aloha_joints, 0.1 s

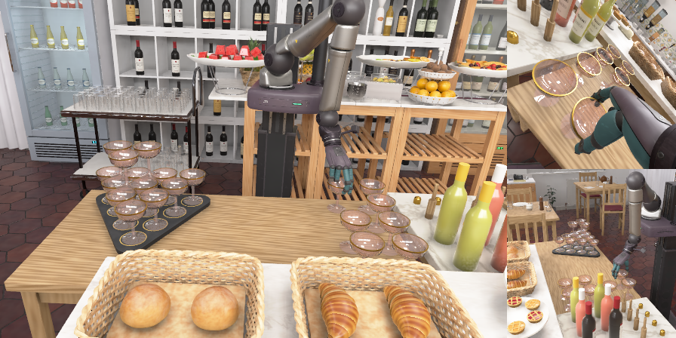R joints -48 59 2 127 21 -43 1, 325 266 96, 0 0 -100, 89 46 0, 87, tips 15 -6 124, 23 100 126, 6 92 125, -10 40 66, -22 39 59. Torso joints 817. Base. Camera 1530 151 639, -91 -14 -39, -17 98 4
[-0.834, 1.034, 0.029, 2.217, 0.360, -0.754, 0.023, 0.91, 0.015, -0.006, 0.124, 0.023, 0.100, 0.126, 0.006, 0.092, 0.125, -0.010, 0.040, 0.066, -0.022, 0.039, 0.059, 0.817, 0.000, 0.000, 0.000]

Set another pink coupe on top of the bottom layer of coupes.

[-0.834, 1.034, 0.029, 2.217, 0.360, -0.754, 0.023, 0.76, 0.015, 0.007, 0.126, 0.023, 0.094, 0.127, 0.006, 0.088, 0.125, -0.010, 0.040, 0.064, -0.021, 0.039, 0.058, 0.817, 0.000, 0.000, 0.000]
